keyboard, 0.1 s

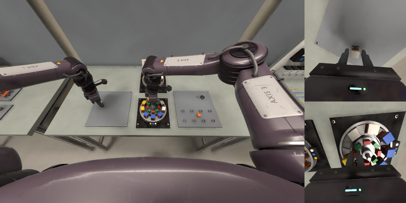R 6 560 375, 1 100 -1, 1 -1 -100, 9. L -344 571 381, 0 100 0, 49 0 -87, 39. Base. Head 0 55. Camera 610, 0 83 56, 100 0 0

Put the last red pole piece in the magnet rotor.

R> z15 L> x39
